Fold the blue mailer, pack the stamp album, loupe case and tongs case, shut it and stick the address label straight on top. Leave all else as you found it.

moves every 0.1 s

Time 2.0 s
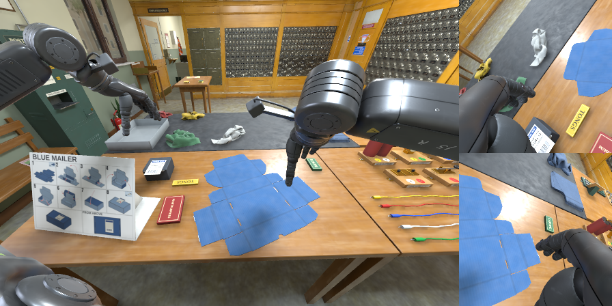C535 R535566326500600499540500592096t515488623i521606624m504606625r487607622l472604602e596528266 L429550360500600500460500408096t515512623i521394624m504394625r487393622l472396602e375534282 E524532

R501498498
E499501
E486512
L501499499 E460534
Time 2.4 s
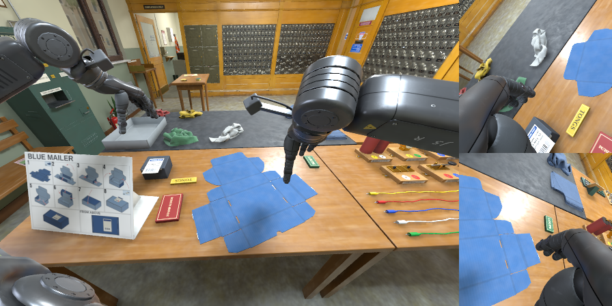C536 R533565327500600500537500593096t515488623i521606624m504606625r487607622l472604602e595527270 L425549358500600500463500407096t515512623i521394624m504394625r487393622l472396602e374533279 E522534

E432558
E416571
E423566
E449544
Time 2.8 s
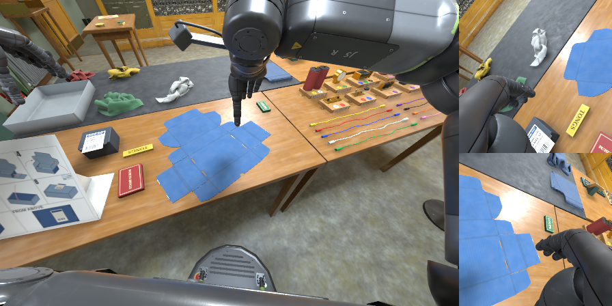C552 R499560336500600500506500600096t515488623i521606624m504606625r487607622l472604602e576521301 L387544331500600500494500400096t515512623i521394624m504394625r487393622l472396602e364528239 E503550

hold
hold
hold
hold
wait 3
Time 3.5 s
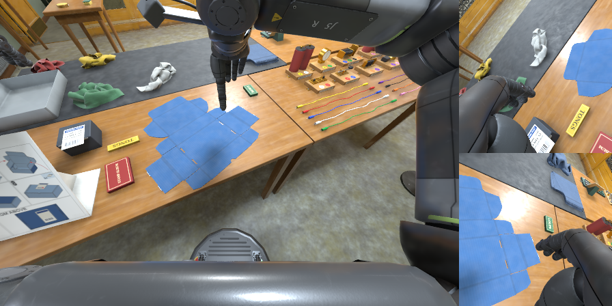C555 R493559337500600500500500600096t515488623i521606624m504606625r487607622l472604602e572520306 L382543325500600500500500400096t515512623i521394624m504394625r487393622l472396602e364527232 E500553

B501496506
B502489516
B504480528
B506472538
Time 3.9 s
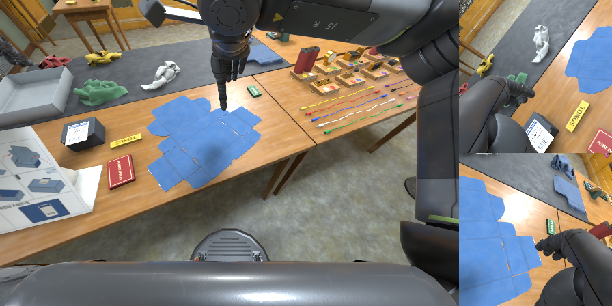C555 R494559337501600500500500600096t515488623i521606624m504606625r487607622l472604602e574520306 L382543325500600500500500400096t515512623i521394624m504394625r487393622l472396602e365526232 E500553

B507465548
B509459556
B510454564
B512450570
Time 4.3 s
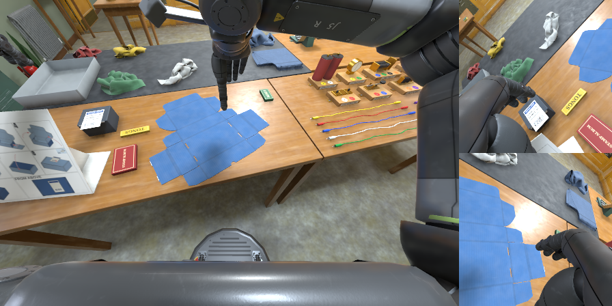C555 R493558337500600500500500600096t515488623i521606624m504606625r487607622l472604602e573520306 L382543325500600500500500400096t515512623i521394624m504394625r487393622l472396602e364526233 E500553

B513447575
B514445578
B513446577
B514445578
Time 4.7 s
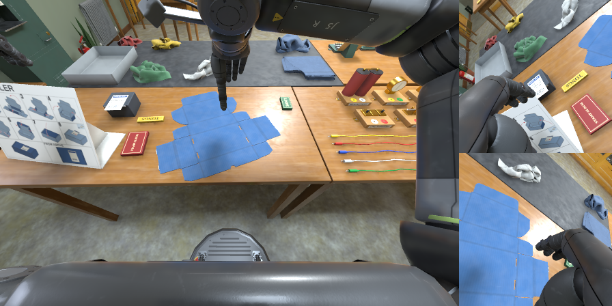C555 R493559337500600500500500600096t515488623i521606624m504606625r487607622l472604602e572520307 L382543325500600500500500400096t515512623i521394624m504394625r487393622l472396602e364527233 E500553

B513448573
B512450569
B510455564
B509460557
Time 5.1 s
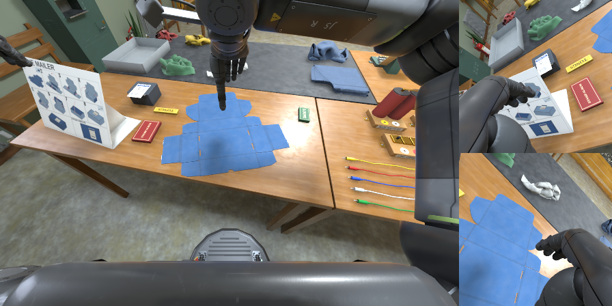C555 R493559337500600500500500600096t515488623i521606624m504606625r487607622l472604602e571520306 L381543325500600500500500400096t515512623i521394624m504394625r487393622l472396602e363527232 E500553

B508465549
B506472539
B504479529
B502488517
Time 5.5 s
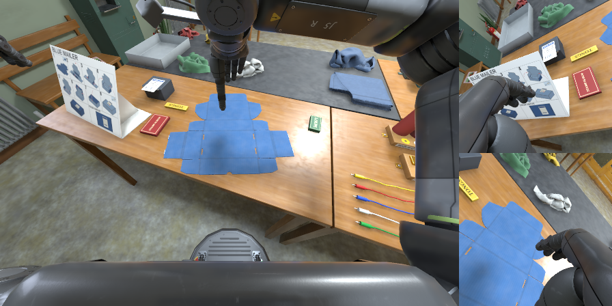C555 R493559337500600500500500600096t515488623i521606624m504606625r487607622l472604602e571520306 L381543325500600500500500400096t515512623i521394624m504394625r487393622l472396602e362527232 E500553

hold
hold
hold
hold
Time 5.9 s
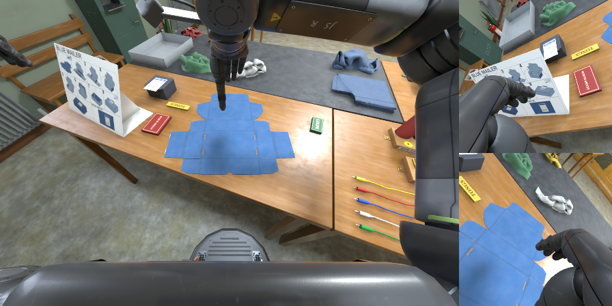C555 R493559337500600500500500600096t515488623i521606624m504606625r487607622l472604602e572520306 L382543325500600500500500400096t515512623i521394624m504394625r487393622l472396602e364527232 E500553

hold
L504498500
Lm500502500
Li498500500m500519499r500511501l500502501
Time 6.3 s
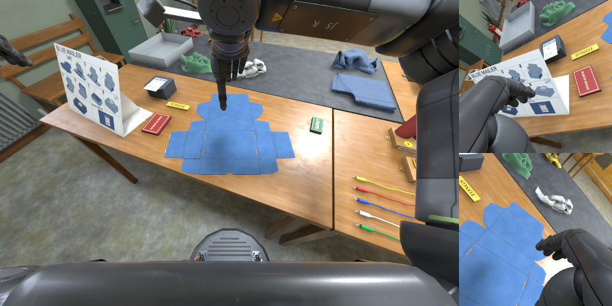C555 R493559337500600500500500600096t515488623i521606624m504606625r487607622l472604602e572520306 L382543325500600500500500400096t515512623i521394624m504394625r487393622l472396602e363527232 E500553

R499499499 Li496500500m500544485r500542494l502524507
Li495500500m502554462r502563467l506554496
Lm502540457r503550448l507560468
Li498500500m502516470l505537455
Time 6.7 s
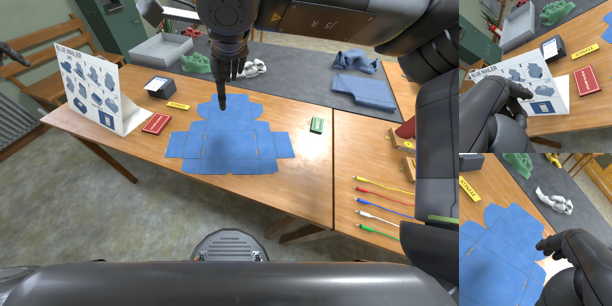C555 R493559336500600500500500600096t515488623i521606624m504606625r487607622l472604602e572520306 L382543325500600500500500400073t515512623i516395624m505453590r489458590l477451596e364527232 E500553

Ll501510466
Lm500501494l500500486
Lm500500496r500499495l500499494
Rm500498500 Lm500500497
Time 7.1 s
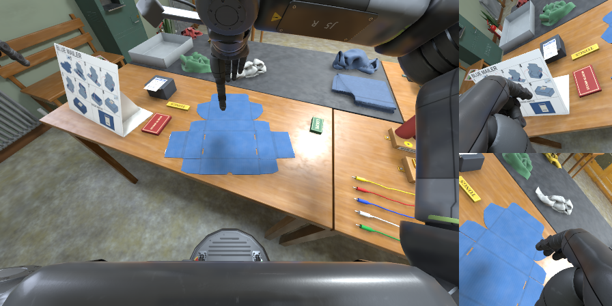C555 R493559336500600500500500600096t515488623i521606624m504606625r487607622l472604602e572520306 L382543325500600500500500400072t515512623i515394624m506456576r490461569l479462562e364527232 E500553

Ri498500500m500481499r500489501l500498501 Lr500500498
Ri496500500m500456485r500458494l502476507 Lr500500499
Ri495500500m502445462r502437467l506446496
Rm502460457r503451448l507440468
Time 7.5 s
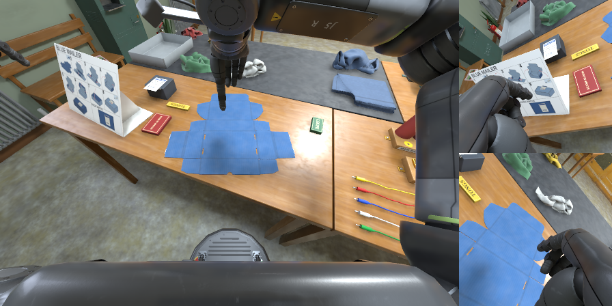C555 R493559336500600500500500600080t515488623i517606624m504560608r488561612l474575609e572520306 L382543325500600500500500400072t515512623i515394624m506456575r490460566l479461560e364527232 E500553

Ri498500500m502484470l505463455
Rl501490466
Rm500499494l500500486
Rm500500495r500500495l500501494
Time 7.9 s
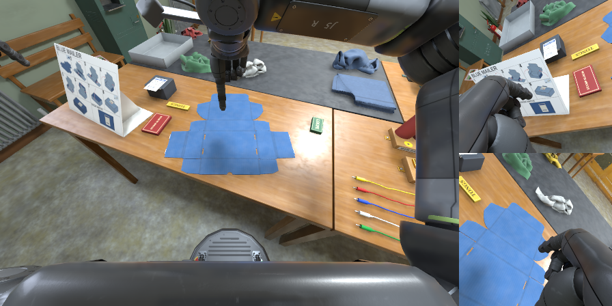C555 R493558336500600500500500600072t515488623i515605624m506544578r490540571l478538563e572520306 L382543325500600500500500400072t515512623i515394624m506456575r490460566l479461560e364527232 E500553

R501500499
R499501498498500502500
R495504495496499505500
R492506492493499508500e502504501
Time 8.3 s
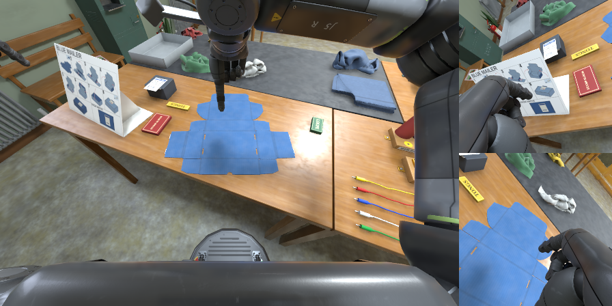C555 R492559336497600497500503600072t515488623i515606624m506544574r490540566l479539560e572521307 L382543325500600500500500400072t515512623i515394624m506456575r490460566l479461560e364527232 E500553

R488509488490499511500e505503500
R484509484486500515500e506506501
R480508479483501519500e506509502
R476505475479502522500e508511502
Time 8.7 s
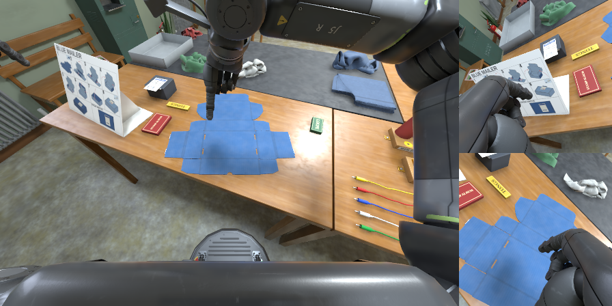C555 R484563329478595479497521598072t515488623i515606624m506544574r490540566l479539560e575524307 L382543325500600500500500400072t515512623i515394624m506456575r490460566l479461560e364527232 E500553

R474501472476503524500e508512502
R472495470472505527500e509517503
R472487470469507529500e509516502
R473477472465510531500e513518501
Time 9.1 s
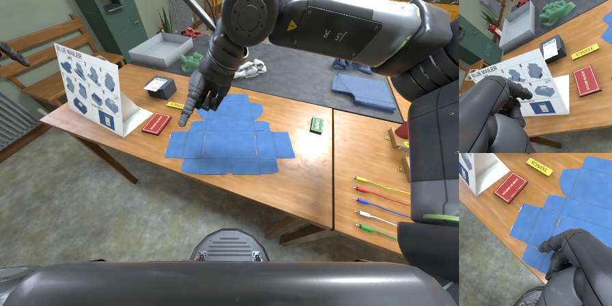C555 R471561316445567451490553584072t515488623i515606624m506544574r490540566l479539560e578529308 L382543325500600500500500400072t515512623i515394624m506456575r490460566l479461560e363527232 E500553

R475467477461513532500e512520501
R479458486457515533500e514521501
R485452498453517533500e515521499
R492447512450519533500e516523498
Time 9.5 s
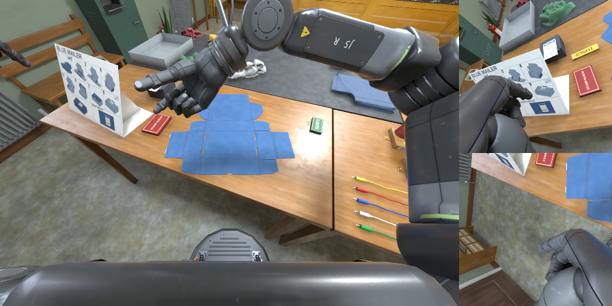C555 R461543309417502444471584546072t515488623i515606624m506544574r490540566l479539560e584537308 L382543325500600500500500400072t515512623i515394624m506456575r490460566l479461560e363527232 E500553

R501447527446521532500e514524498
R511451542444523531500e516523496
R521462556442524530500e515522495
R530473566438525529500 L501498499
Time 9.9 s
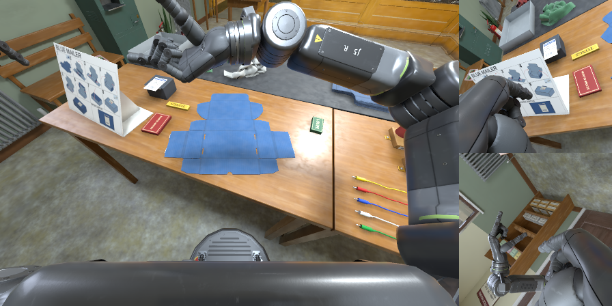C555 R463521326420440496440580493072t515488623i515606624m506544574r490540566l479539560e590545306 L382543325500600500500500400072t515512623i515394624m506456575r490460566l479461560e363527232 E500553

R538488571433523529500
R542502568430518530500
R543516561428514531500
R541528552429511531500
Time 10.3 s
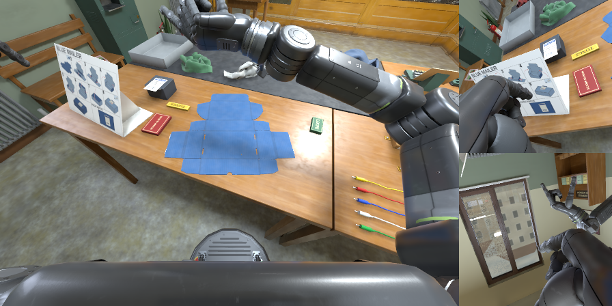C555 R480521357454451574411522460072t515488623i515606624m506544574r490540566l479539560e595556304 L381543325500600500500500400072t515512623i515394624m506456575r490460566l479461560e363527232 E500553

R539538543430510532500
R536546533433510531500
R533553523437511528500
R530560514442512524500
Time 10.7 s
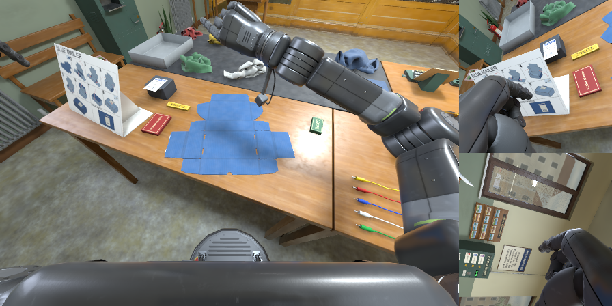C555 R495542373474522594413453487072t515488623i515606624m506544574r490540566l479539560e598564301 L381543325500600500500500400072t515512623i515394624m506456575r490460566l479461560e363527232 E500553

R529569506446514518500
R528574498451515511500
R526573490456514505500
R524566483461513502500
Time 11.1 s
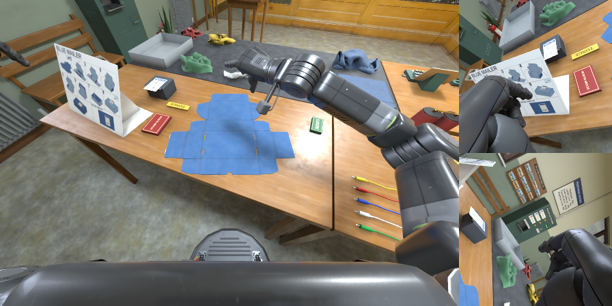C555 R507574372481576562426447542072t515488623i515606624m506544574r490540566l479539560e601571297 L381543325500600500500500400072t515512623i515394624m506456575r490460566l479461560e363527232 E500553

R522557479466511501500e505511493
R518547478471509500500e504511494
R516538479475508499500
R513528482480506499500
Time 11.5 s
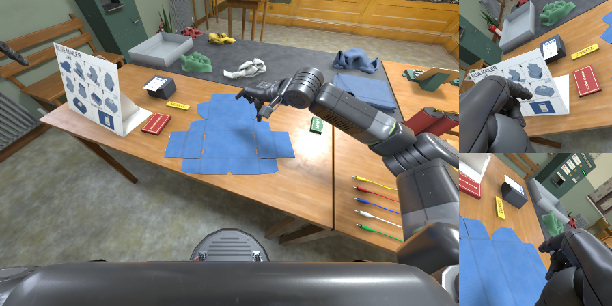C555 R514595362487595527434471570072t515488623i515606624m506544574r490540566l479539560e603574294 L381543325500600500500500400072t515512623i515394624m506456575r490460566l479461560e363527232 E500553

R509520486486504499500
R506513490491503499500
hold
hold
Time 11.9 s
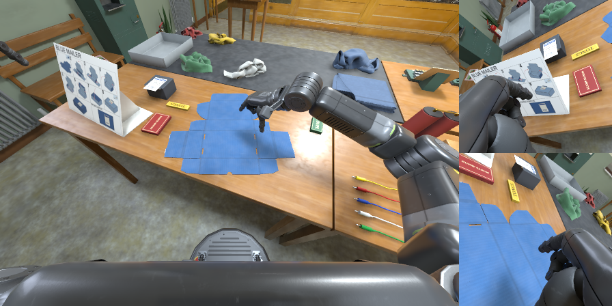C555 R517601357489598513437483576072t515488623i515606624m506544574r490540566l479539560e604575293 L381543325500600500500500400072t515512623i515394624m506456575r490460566l479461560e363527232 E500553

R501499500
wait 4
R502499499
hold
hold
hold
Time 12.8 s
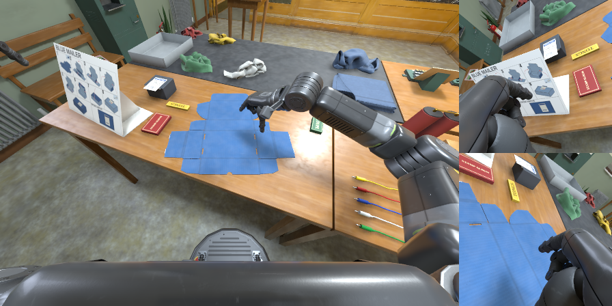C555 R517601357489598514437483576072t515488623i515606624m506544574r490540566l479539560e604575293 L381543325500600500500500400072t515512623i515394624m506456575r490460566l479461560e363527232 E500553

R499502500499497500500 L506504501502502500500t500497501i500503501
R497506501499492499500 L513511502504503499500t500491502i500508502
R494513503499486498500 L522522504506506498500t500489501i500511501
R491518504498481497500 L529530505508509497500t500488500i500512499
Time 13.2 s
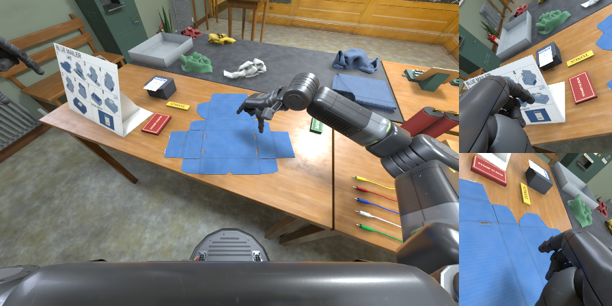C555 R515605358490599511427485567072t515488623i515606624m506544574r490540566l479539560e603575294 L387549326502600506494506400056t515502625i515405626m506456575r490460566l479461560e361534233 E500553

R488522505498477496500 L536536507510511497500t500491497i500511493e493581527
R487523506498476496500 L538538509511512497500t500491492i500510489e501589530
R487526506498474495500 L539540509512512497500i500505492e510582522
R487528505497472495500 L541544508512512497500i500503494
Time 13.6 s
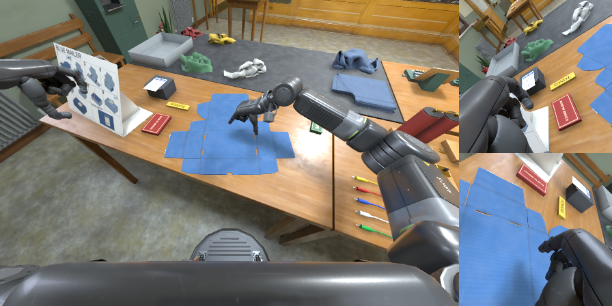C555 R510616359494600504408493538072t515488623i515606624m506544574r490540566l479539560e595577299 L403565330509597521478523405040t516491617i516417615m506456575r490460566l479461560e361567243 E500553

R487525504498473495500 L543544508513513497500t500497495i499500500
R488522504498476496500 L544545508513513496500t500494498i500504499m500500499r500499499l500500499
R491517503499481497500 L544546507513513496500t500498496i500500499r500499500
R494512502500487498500 L543544507512511497500t500497500i501503499r500500499
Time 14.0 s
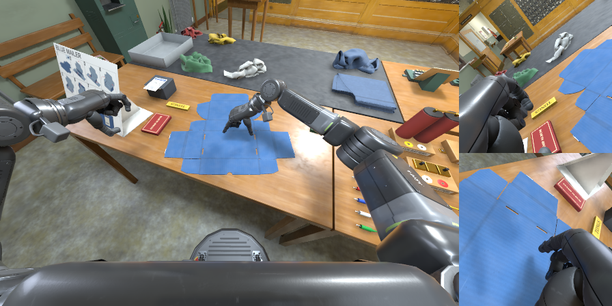C555 R505624361498600500400498508072t515488623i515606624m506544574r490540566l479539560e582580304 L420584335518591536463540416034t516487613i515419613m506456574r490459566l478461559e370592242 E500553

R498506500500493498500 L546541505510506497500t500503500i500498499r500500501
L551538503507501498500t500501498m500500501l501500501e532541498
L554534500504494499500e539543506
R501499500 L557530498501489501500e551546514
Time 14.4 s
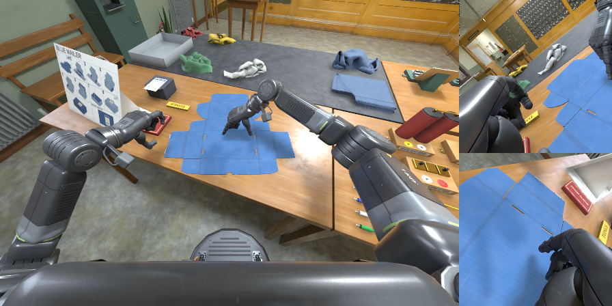C555 R505626361500600499400500504072t515488623i515606624m506544574r490540566l479539560e579580306 L441600336520588544466548419036t516488612i515418613m506456575r490460566l479461560e383610242 E500553

L558528497499485501500
L559525497498483501500
L558525496498482501500
L557525495499482501500
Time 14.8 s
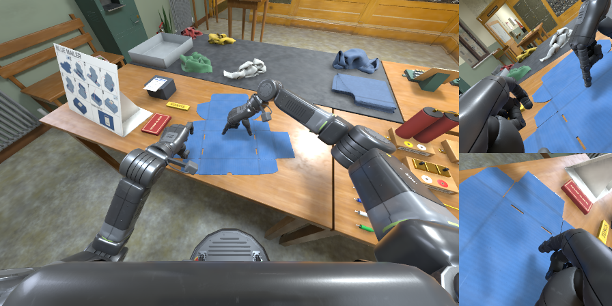C555 R504626361500600499400500504072t515488623i515606624m506544574r490540566l479539560e579580306 L464611335509589544485545412036t516488611i515418613m506456575r490460567l479461560e411627247 E500553

L551525488499485501500e556518495
L542525479499488501500e527507495
L528525467499492501500e506503484
L517525456499495500500e499503465
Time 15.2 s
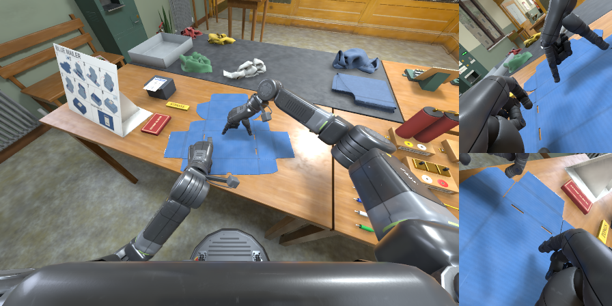C555 R504626361500600499400500504072t515488623i515606624m506544574r490540566l479539560e578580305 L479622325501590544499544410036t516488611i515418613m506456575r490460567l479461560e426632244 E500553

L509523451500498500500e499502449
L506521452
L503516461
L502510473
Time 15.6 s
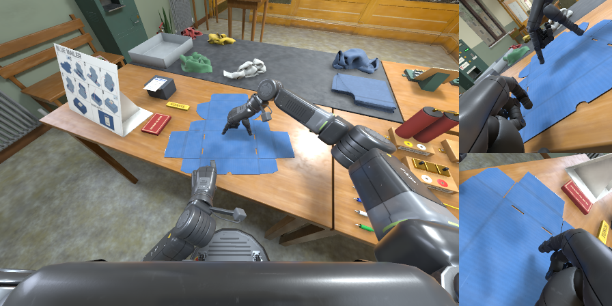C555 R504626362500600500400500504072t515488623i515606624m506544574r490540566l479539560e579580306 L482629308500590544500544410036t516488611i515418613m506456575r490460567l479461560e424632225 E500553

L501506486
hold
hold
hold
hold
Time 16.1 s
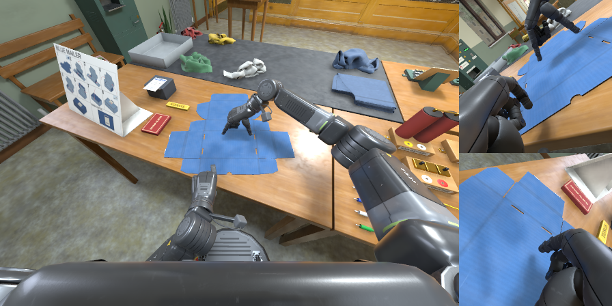C555 R504626361500600500400500504072t515488623i515606624m506544574r490540566l479539560e579580306 L482631306500590544499544410036t516488611i515418613m506456575r490460567l479461560e423631221 E500553

hold
R499499499 L499499500
hold
L499499499
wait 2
L500499500
R499502501
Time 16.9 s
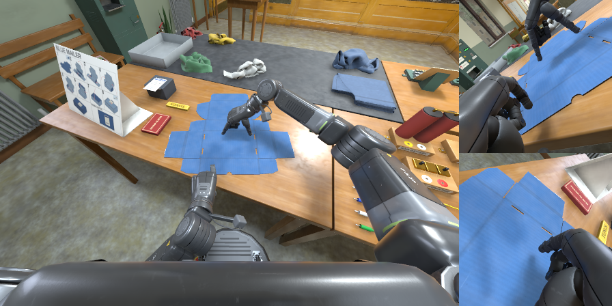C555 R504626361500600500400500504072t515488623i515606624m506544574r490540566l479539560e579580306 L482630306500590544499544410036t516488611i515418613m506456575r490460567l479461560e423631220 E500553

R499511503 L500500499
R499520505 L500502497
R499527505500499500500 L500503496500499500500
R500525505 L500502497
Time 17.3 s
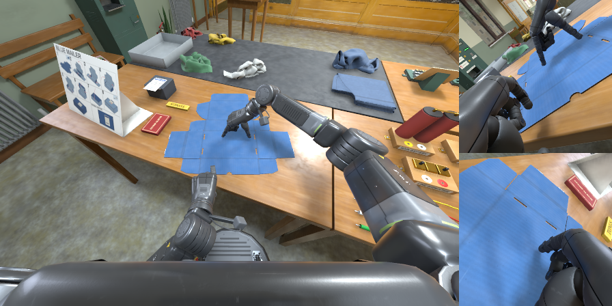C555 R504633363500600499400500504072t515488623i515606624m506544574r490540566l479539560e576583306 L482631305500590544500544410036t516488611i515418613m506456575r490460567l479461560e423631219 E500553

R500519503
R500510500
R501509495
R501509490
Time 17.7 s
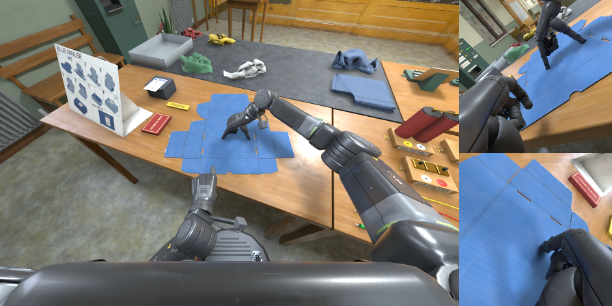C555 R504636364499600500400499503074t514486622i515605624m506544574r490540566l479539560e574585306 L482632305500590544500544410036t516488611i515418613m506456575r490460567l479461560e423631220 E500553

R502509483t500503501
R502508475t503503501e520506490
R502508468t507504502e523506488
R501508466t509504502i503498501e522506487
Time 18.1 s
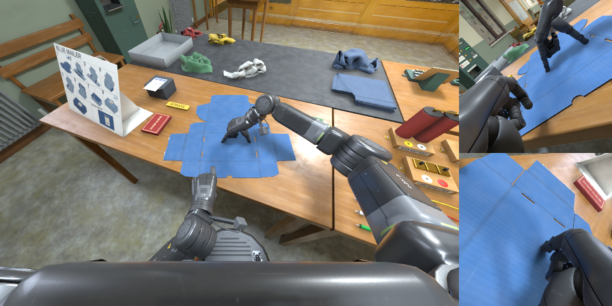C555 R504636356500600501400500503075t509486622i513608623m506544574r490540566l479539560e581586303 L482632305500590544500544410036t516488611i515418613m506456575r490460567l479461560e423631219 E500553

R501508467t510505503i504497502
R501507471t511505503
R501508478t511506503i504496502
R501508484t510506503i503496502
